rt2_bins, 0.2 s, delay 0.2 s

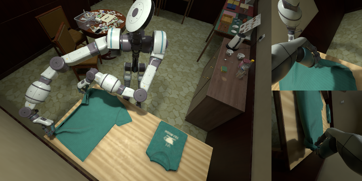R 726 -710 882, 66 7 -75, -11 99 -1, 0, tips 21 55 151, 33 69 155, 5 63 153. L 324 -477 969, 1 0 -100, -38 93 -1, 0, tips 20 -60 149, 34 -60 152, 6 -70 154. Base. Camera 1006 -14 2012, -56 2 -83, -3 100 5

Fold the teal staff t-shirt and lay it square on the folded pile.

0 130 131 129 128 128 128 255 128 128 128 128 128 128 128 128 128 133 135 129 128 128 126 255 128 128 128 128 128 128 128 128 128 128 128 128
